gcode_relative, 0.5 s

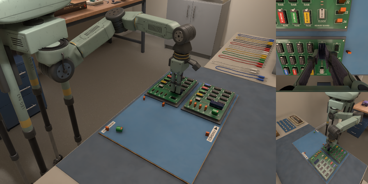R 693 227 58, 0 0 -100, -17 -99 0, 18. Base. Camera 877 -584 585, -35 75 -56, 90 43 1

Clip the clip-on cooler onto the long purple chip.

G91 G1 X0.0 Y0.0 Z2.0 A0.0 B0.0 C0.0 S33.3
